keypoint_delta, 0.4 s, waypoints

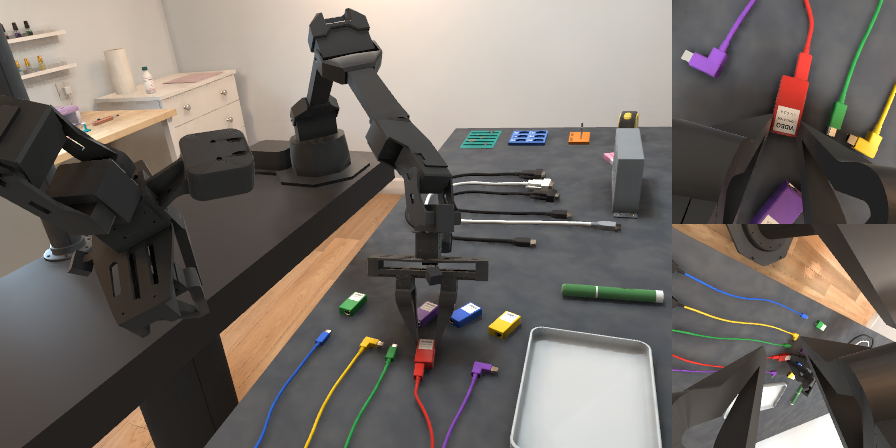R -158 241 402, 21 86 48, -31 -40 86, 30. L 61 429 545, -12 91 -39, -96 -1 26, 21. Camera 1225, -6 42 90, 99 13 0

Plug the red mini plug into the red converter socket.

R499501498499496507503499499 L498500499485500506514500498
